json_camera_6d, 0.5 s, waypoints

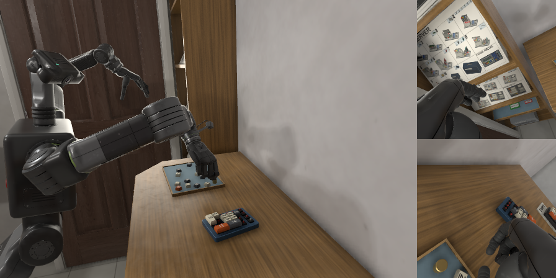R -3 143 916, 4 96 29, 61 20 -76, 9, tips 18 30 106, 18 64 108, 7 43 74, -10 40 66, -22 39 59. L -346 -201 1209, 5 96 29, -87 18 -46, 96, tips 15 12 123, 21 -106 124, 4 -106 125, -13 -107 122, -28 -104 102. Base. Camera 451, -5 -96 -29
{"right": {"position": [-0.003, 0.143, 0.916], "rotation": [0.788, -0.208, 0.579, 0.614, 0.202, -0.763], "gripper": 0.009, "thumb": [0.018, 0.030, 0.106], "index": [0.018, 0.064, 0.108], "middle": [0.007, 0.043, 0.074], "ring": [-0.010, 0.040, 0.066], "little": [-0.022, 0.039, 0.059]}, "left": {"position": [-0.346, -0.201, 1.209], "rotation": [0.492, 0.227, -0.840, -0.869, 0.185, -0.459], "gripper": 0.096, "thumb": [0.015, 0.012, 0.123], "index": [0.021, -0.106, 0.124], "middle": [0.004, -0.106, 0.125], "ring": [-0.013, -0.107, 0.122], "little": [-0.028, -0.104, 0.102]}, "base": [0.000, 0.000, 0.000]}

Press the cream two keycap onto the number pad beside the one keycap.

{"right": {"position": [-0.007, 0.160, 0.951], "rotation": [0.766, -0.222, 0.603, 0.641, 0.188, -0.745], "gripper": 0.009, "thumb": [0.018, 0.030, 0.106], "index": [0.018, 0.064, 0.108], "middle": [0.006, 0.044, 0.075], "ring": [-0.010, 0.040, 0.066], "little": [-0.021, 0.039, 0.059]}, "left": {"position": [-0.347, -0.200, 1.210], "rotation": [0.492, 0.226, -0.841, -0.869, 0.185, -0.459], "gripper": 0.096, "thumb": [0.015, 0.012, 0.123], "index": [0.021, -0.106, 0.124], "middle": [0.004, -0.106, 0.125], "ring": [-0.013, -0.107, 0.122], "little": [-0.028, -0.104, 0.102]}, "base": [0.000, 0.000, 0.000]}
